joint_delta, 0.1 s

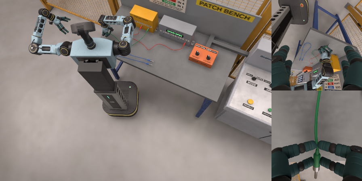R joints 80 9 -103 80 83 -74 -81, 455 23 943, 0 0 -100, -90 44 0, 0, tips 19 -7 110, 19 9 109, -19 12 109, -19 -12 108. L joints -31 83 52 113 122 -97 -151, 365 333 1203, 2 -52 -85, 100 4 0, 112, tips 19 66 131, 19 -66 131, -19 -66 131, -19 66 131. Torso joints 814. Base. Camera -737 -539 2659, 32 13 -94, 6 -99 -12

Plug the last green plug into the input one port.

R502504501508501497508499t500506496i500492494m500493495r500507496 Lt500500500i500500500m500500500r500500500 B500500500
